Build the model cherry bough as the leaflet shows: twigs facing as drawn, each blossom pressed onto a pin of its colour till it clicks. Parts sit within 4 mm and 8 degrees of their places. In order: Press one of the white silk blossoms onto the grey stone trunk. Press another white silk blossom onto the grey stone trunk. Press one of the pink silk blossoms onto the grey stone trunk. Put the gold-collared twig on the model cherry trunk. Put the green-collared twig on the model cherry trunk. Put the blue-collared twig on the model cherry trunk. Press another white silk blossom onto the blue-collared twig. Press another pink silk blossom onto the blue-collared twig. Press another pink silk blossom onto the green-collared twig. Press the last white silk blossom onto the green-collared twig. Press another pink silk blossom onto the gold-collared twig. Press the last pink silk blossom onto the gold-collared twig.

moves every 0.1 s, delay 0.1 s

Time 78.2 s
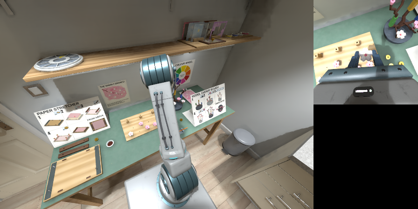C543 R513653412487581558598501520039e507536326

R545476534500508500500
R545477535500508500500
R546478535500508500500
R545479536500508500500
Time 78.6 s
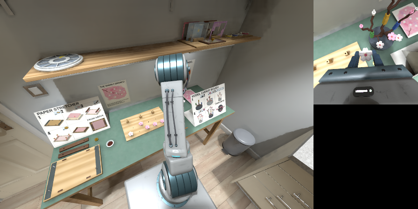C543 R532644426494581559600501509039e515537330

R545480537500508500500
R545482538500508500500
R546485538500507500500
R546487539501507500500
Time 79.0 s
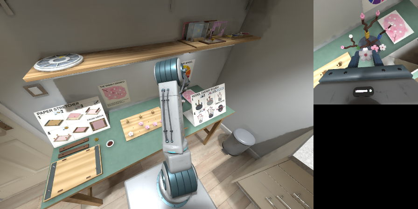C543 R550636442499581559600502499039e515545340

R545491541501507500500
R543496542501506500500
R539503541501505500500
R536510540501505499500
